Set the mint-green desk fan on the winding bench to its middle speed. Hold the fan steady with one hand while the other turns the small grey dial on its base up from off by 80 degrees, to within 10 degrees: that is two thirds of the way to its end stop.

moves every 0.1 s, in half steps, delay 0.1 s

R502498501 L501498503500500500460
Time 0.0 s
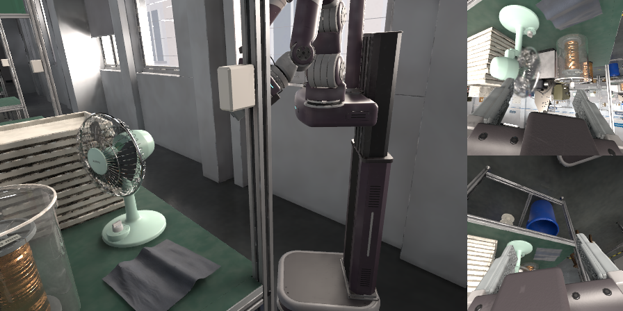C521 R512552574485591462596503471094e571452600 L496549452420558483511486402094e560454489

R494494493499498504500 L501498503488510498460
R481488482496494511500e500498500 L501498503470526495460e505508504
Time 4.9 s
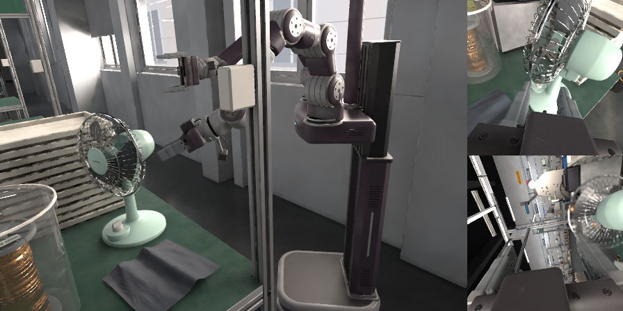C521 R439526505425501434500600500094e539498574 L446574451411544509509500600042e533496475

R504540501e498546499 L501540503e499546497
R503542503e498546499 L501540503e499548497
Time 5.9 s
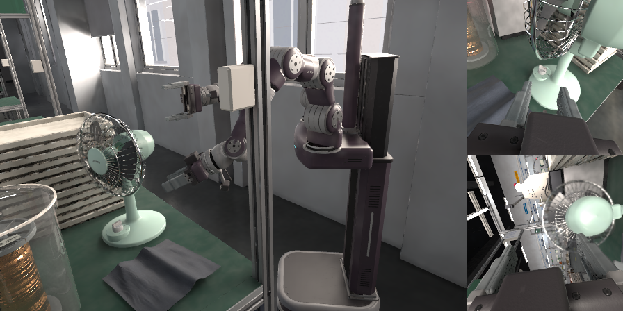C521 R439550505425500434500600500094e539521574 L446598451411544509510500600042e533520475

R504540501e498544499 L501540503e499544497
R502540501e498544499 L501538503e499544497
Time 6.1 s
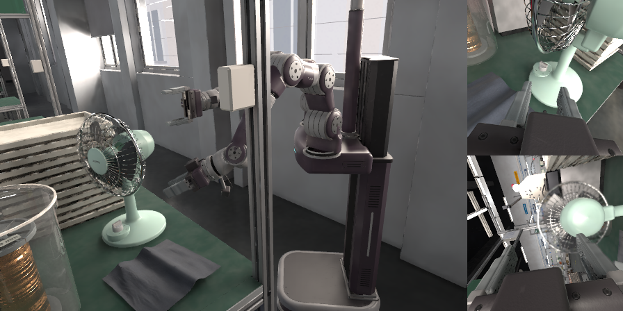C521 R439554505425500434500600500094e539526574 L446602451411544509509500600042e534524476

R501540503e496544499 L502540501e499544497
R503538503e498542499 L504538501e501544498
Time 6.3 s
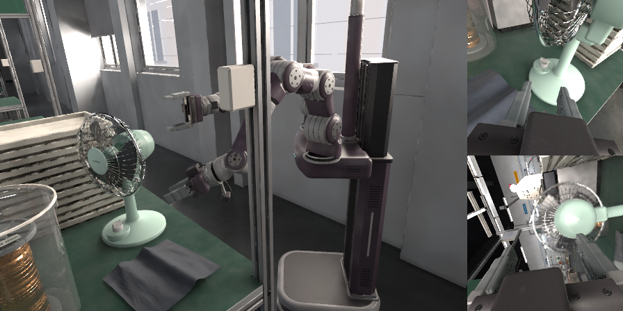C521 R439559505425500434500600500094e539530574 L446607451411544509509500600042e533529475

R504538501e498542499 L504536501e501542498
R504538501e498544499 L501536503e499542497
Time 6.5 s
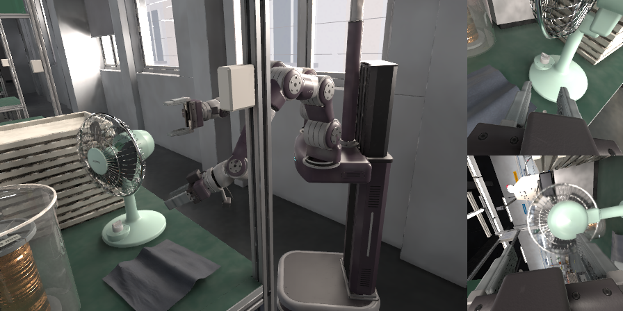C521 R439563505425500434500600500094e539535574 L446611451411544509510500600042e533534475

R502540501e498544499 L501540503e499544497
R501538503e498542499 L502540501e499544497
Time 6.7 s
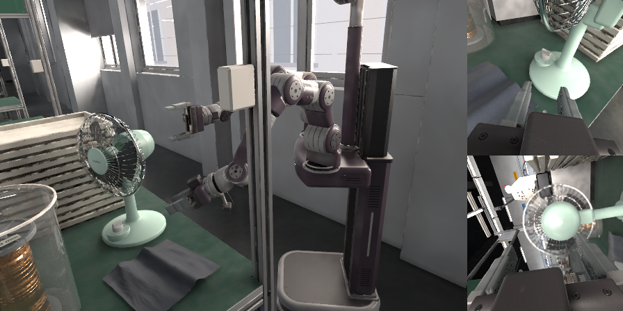C521 R439568505425500434500600500094e539539574 L446615451411544509509500600042e533538476

R503534503e498540499 L502534501e501540498
R503526503e500536500 L502524501e504534501
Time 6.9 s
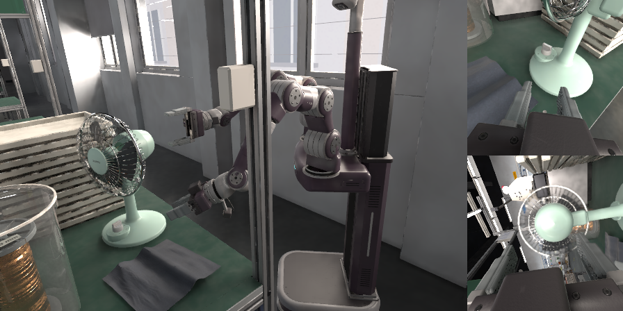C521 R439572505425501434500600500094e539544574 L446620451411544509509500600042e533542475

R504516501e500528500 L503516503e504526501
R504506501
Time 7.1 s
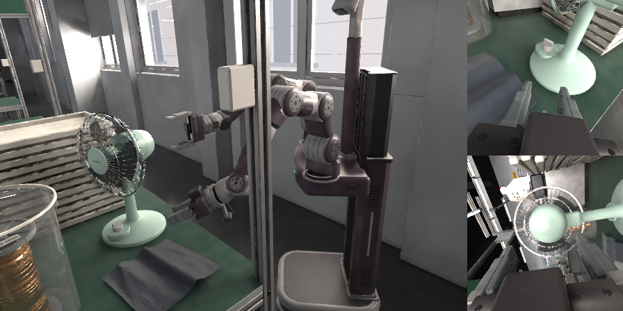C521 R439575505425501434500600500094e539548574 L446623451411544509509500600042e534546476

hold
L502500501
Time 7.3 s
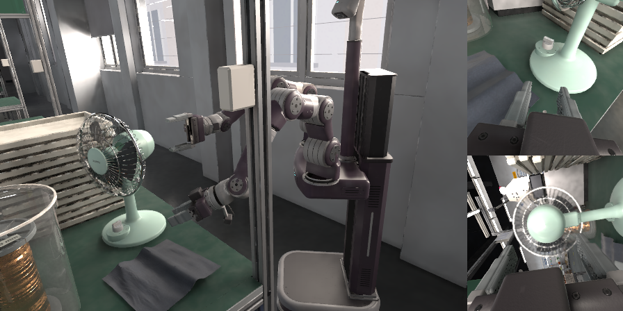C521 R439576505425500434500600500094e540549574 L446624451411544508509500600042e534547476

hold
hold
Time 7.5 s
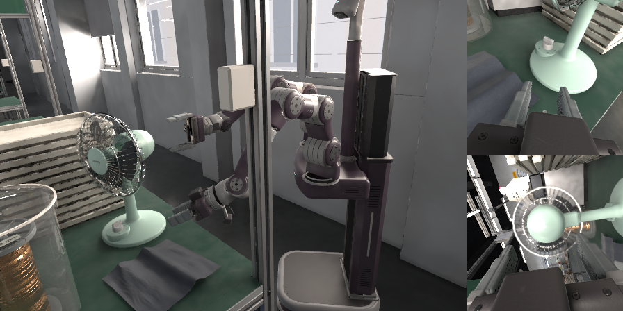C521 R439576505425500434500600500094e540549574 L446624451411544509509500600042e534547476

R500500500 L499498502
R495498496 L482500504
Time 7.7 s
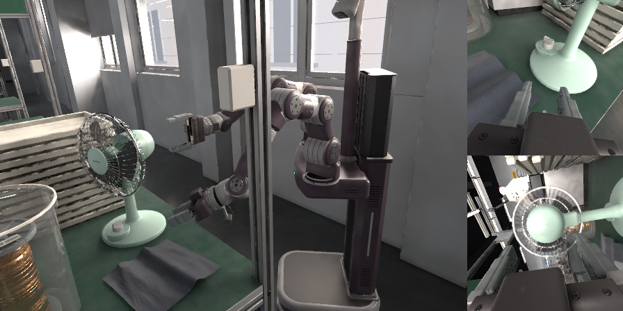C521 R439576505425501434500600500094e540549574 L446625451411544509509500600042e534547476

R488498491 L460502505
R480500484 L436506506499502502500
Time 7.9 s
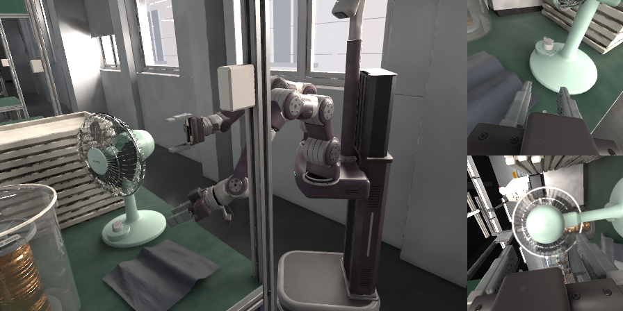C521 R439576504425500434500600500094e539550574 L445625451411544509509500600042e533548476

R474500478499500502500 L419508507
R470500476 L412508508
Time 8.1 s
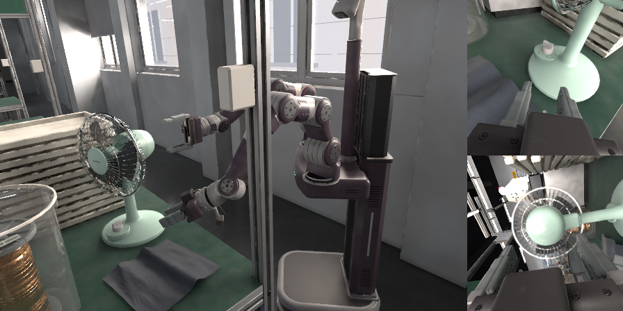C521 R436577503425501434500600500094e537552573 L438626452411544509510500599042e529551476

R472498477 L412506508
R474498478 L411506510
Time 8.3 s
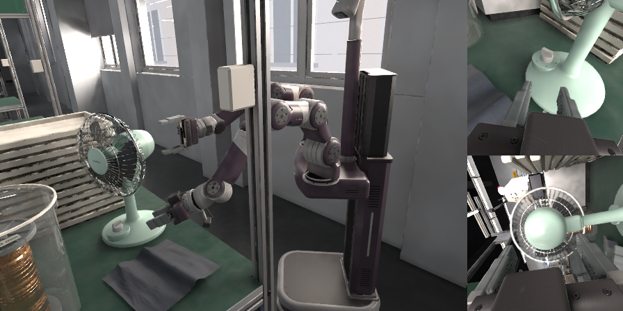C521 R433577500425500434500600500094e534555571 L428627452411544510511500599042e523555475

R474498478 L416506510
R477498481 L429506508
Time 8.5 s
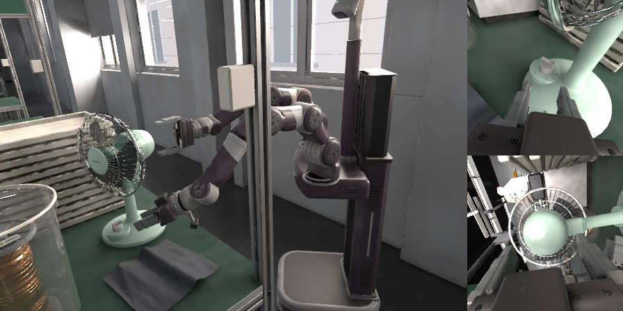C521 R430577497425500434500600500094e532558569 L418628453411544510511500599042e518560476

R486498486 L449502507
R496496494 L475498506
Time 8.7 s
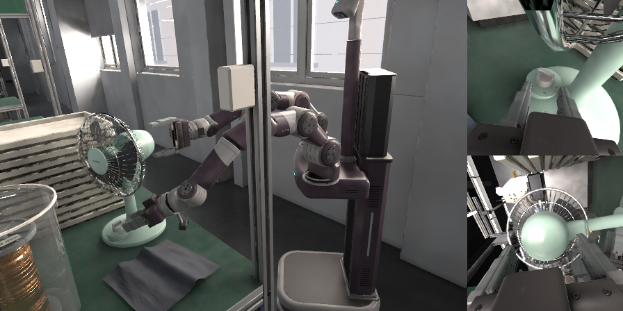C521 R426577495425500434500600500094e529561567 L410629454411544509510500599042e513565476

R502496501
hold
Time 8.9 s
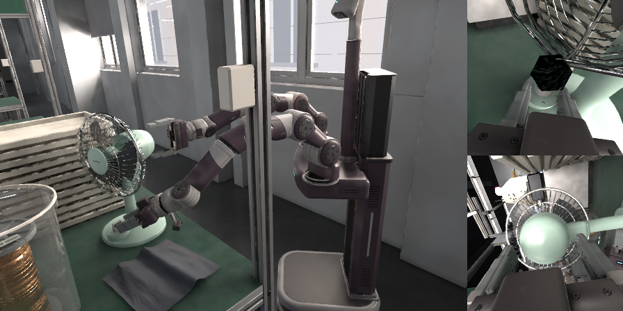C521 R425577494425500434500600500094e529563566 L407629454411544509510500599042e511567476

hold
L499498502
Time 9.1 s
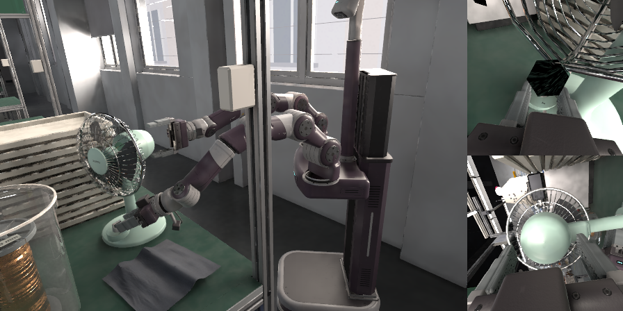C521 R426577494425500434500600500094e529563566 L407629454411544509510500599042e511567476

R498498499 L496498501
R497498497 L493498502
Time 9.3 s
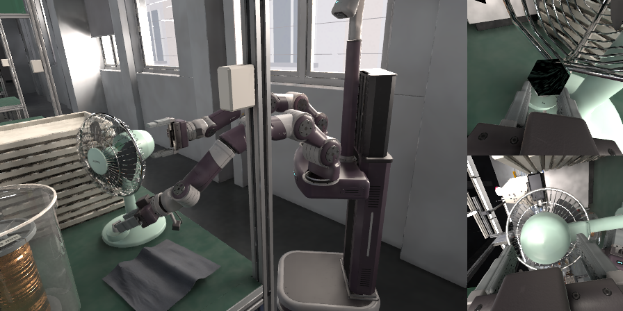C521 R426577494425500434500600500094e528563566 L406629454411544509510500599042e511567476

R496498494 L493498502
R496496494 L490498503
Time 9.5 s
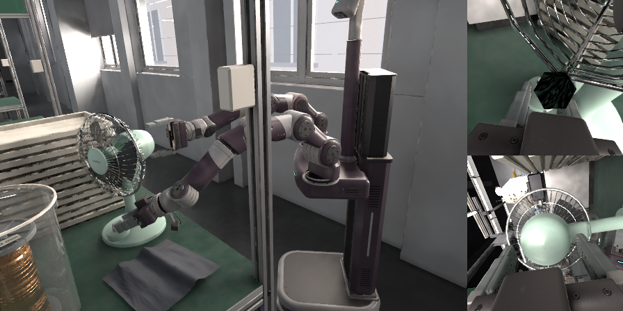C521 R425577493425500434500600500094e528564566 L405629454411544509510500599042e510568476

R497498497 L490498503
R497498497 L492498504
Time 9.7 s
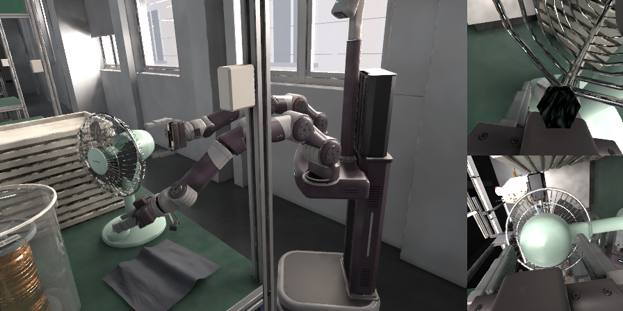C521 R424577492425500434500600500094e527565565 L404629454411544509510500599042e509568476

R497496497 L493498502
R498498495 L491498501
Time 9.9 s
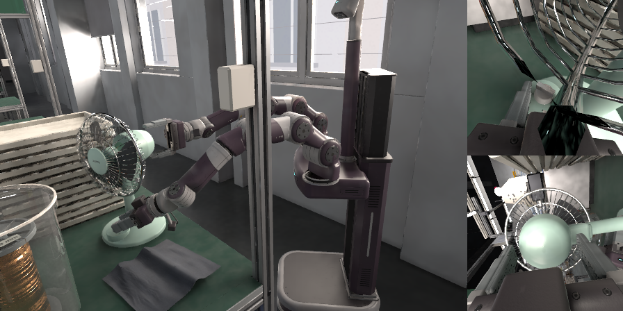C521 R423577492425500434500600500094e527566565 L403630454411544509510500599042e509569476

R496498494 L491498501500502500500
R495498496 L492498504
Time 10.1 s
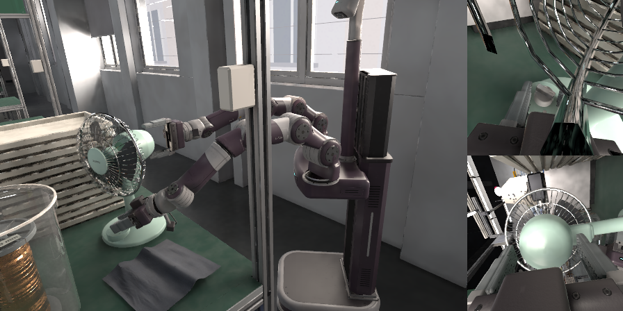C521 R423577491425500434500600500094e526567564 L402630454411544509510500599042e508570476

R497498497498500499500 L492496504
R499496497 L492498504
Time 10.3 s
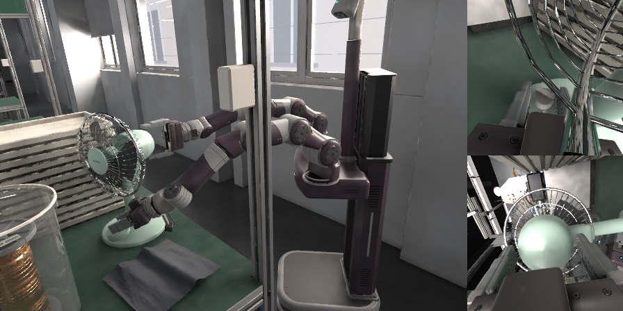C521 R422577490425500434500600500094e525568564 L401630454411544510511500599042e507571476

R501496498 L491498501
R502498501 L493498502
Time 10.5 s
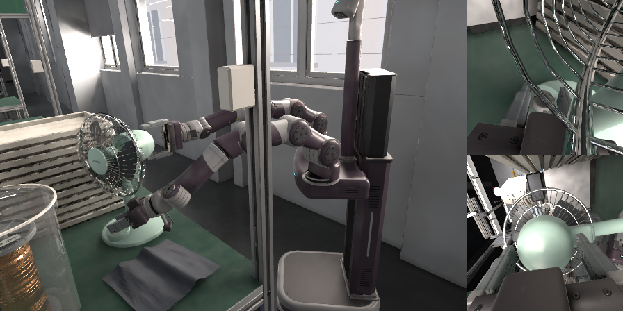C521 R421577490425500434500600499094e525569563 L400630455411544510511500599042e507572476

L497498503
hold
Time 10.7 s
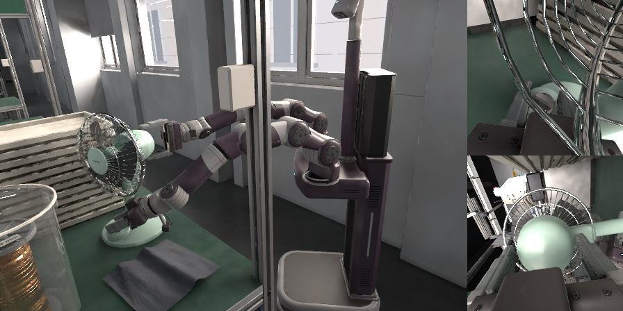C521 R421577489425500434500600499094e524570563 L398630455411544510511500599042e506573476

hold
hold
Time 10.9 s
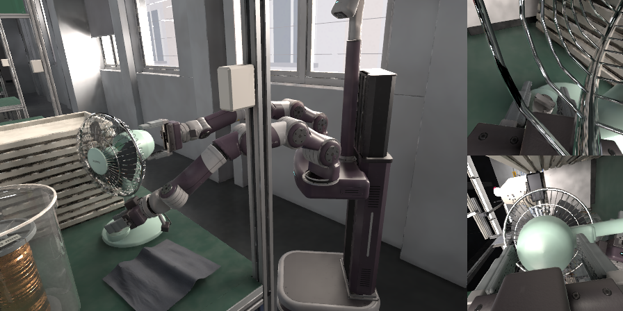C521 R421577489425500434500600499094e524570563 L398630455411544510511500599042e506573476

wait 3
R506496502 L505496504
hold
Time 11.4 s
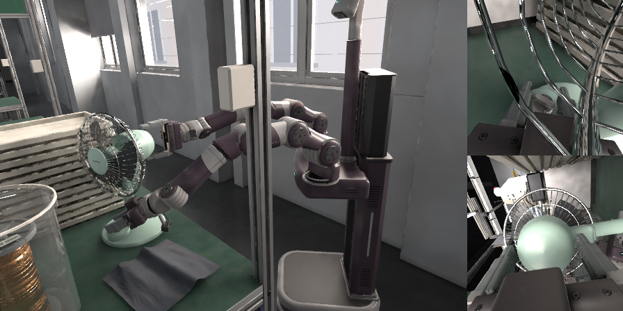C521 R421577489425500434500600499094e524570563 L398630455411544510511500599042e506573476

hold
L502496501
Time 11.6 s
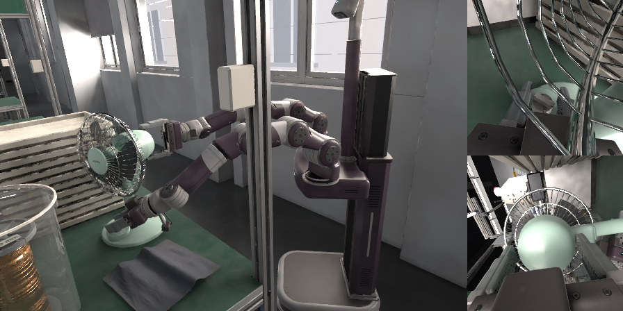C521 R421577489425500434500600499094e524570563 L398630455411544510511500599042e506573476

hold
R505498504500500500487 L502496501500498500477
R505500504502500501500
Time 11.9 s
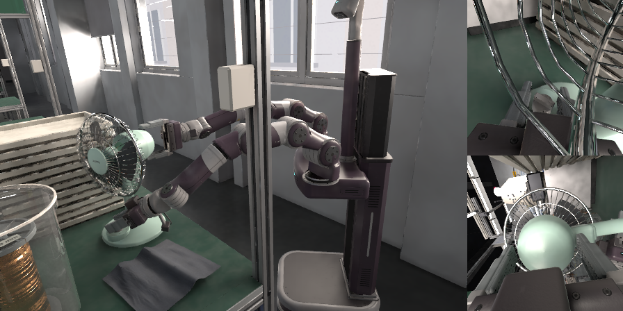C521 R421577489425500434500600499094e524570563 L398630455411544510511500599042e506573476

hold
hold
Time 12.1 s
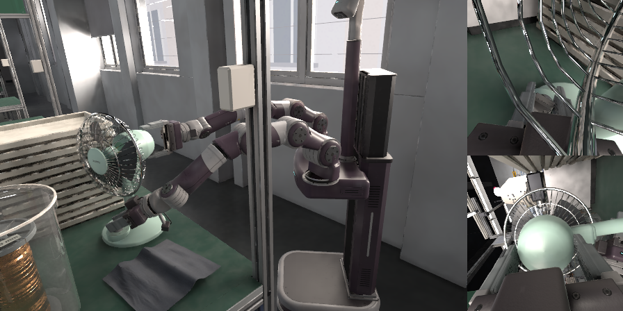C521 R421577489425500434500600500086e525569563 L398630455411544509510500599031e506573476

R504500501502502501495
hold
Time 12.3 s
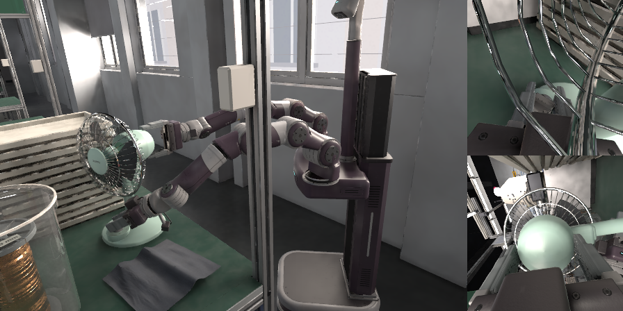C521 R421577489425500434500600500086e525569563 L398630455411544509510500599031e506573476

hold
L503496503499512502500
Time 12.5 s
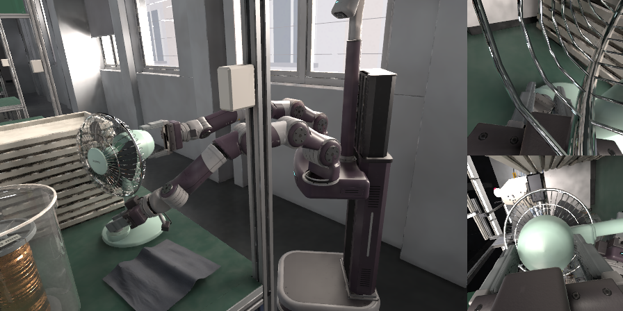C521 R421577490424500435500600500086e525570563 L398630455411544509510500599031e506573476

R504500501 L502496505499526502500
L502496505499534502500
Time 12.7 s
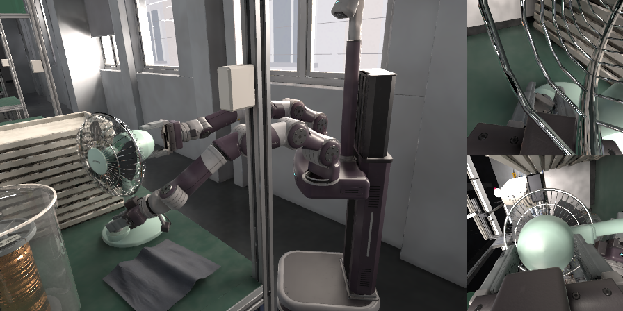C521 R421577490424500435500600500086e525570563 L398630455412544515516500599031e506573475

L502494505501536503500
L502494505501534503500
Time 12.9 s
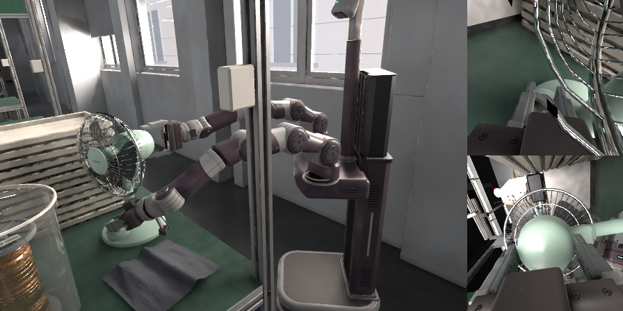C521 R421577490424500435500600500086e525569563 L398630456415545526529500596031e505577472

L503494503501528503511
L504496501501516503500
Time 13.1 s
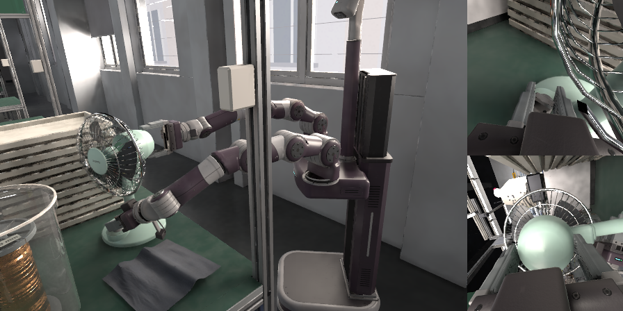C521 R421577490424500435501600500086e525569563 L398630456419545537541500591031e504584469

hold
L503498503
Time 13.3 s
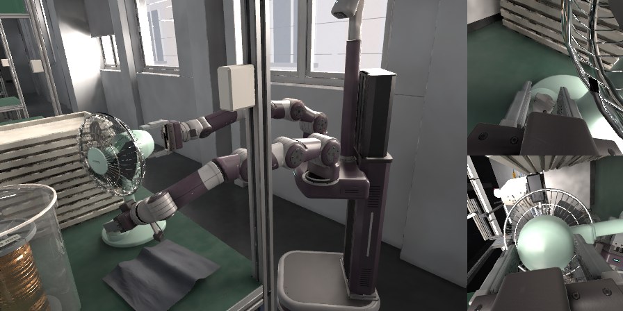C521 R421577490424500435501600500086e525569563 L399630456420545540545500589042e504590467

L503496503501500503500
hold
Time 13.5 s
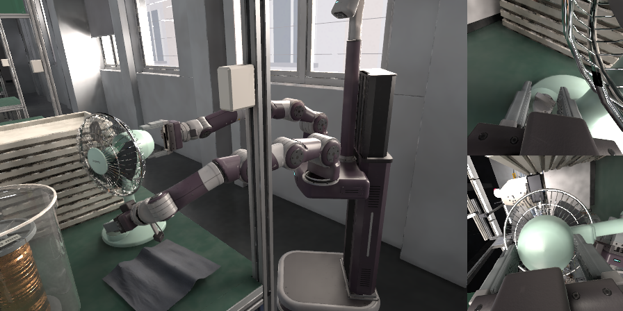C521 R421577490424500435501600500086e525570563 L399630456420544541545500589042e504591467

hold
L500498500500488500500
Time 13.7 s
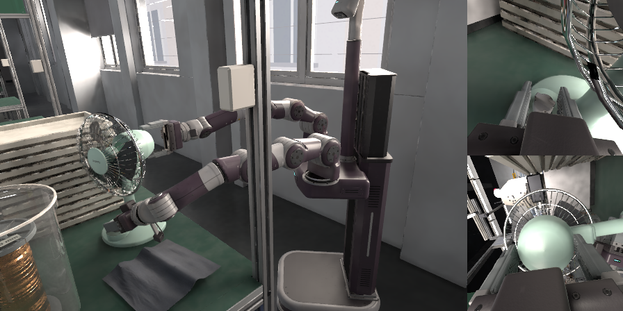C521 R421577490424500435501600500086e525569563 L399630456420544541545500589042e504591467

L498498499500474500500
L501496498500466500500
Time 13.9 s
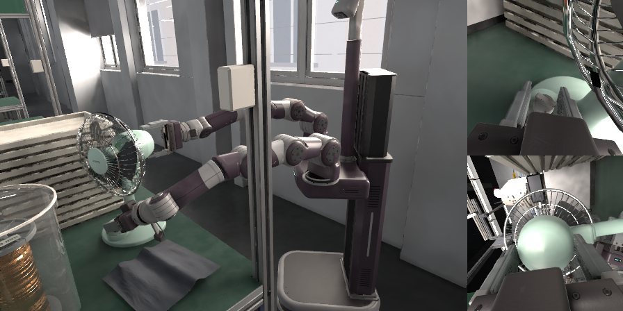C521 R421577490424500435500600500086e525569563 L398630456417543536540500592042e504588468

L503498497499464497500
L503498497499466497500
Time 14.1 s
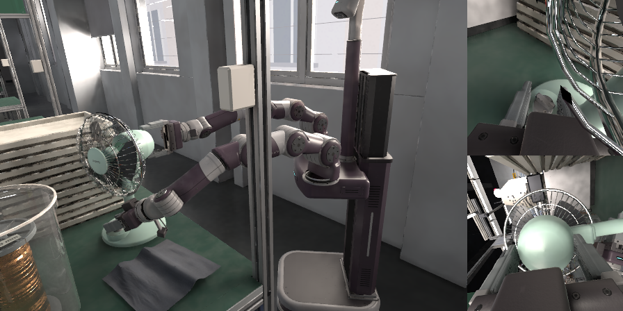C521 R421577490424500435500600500086e525570563 L398630455413543525528500596042e505580471

L503500497500470500500
L503500499500482500500
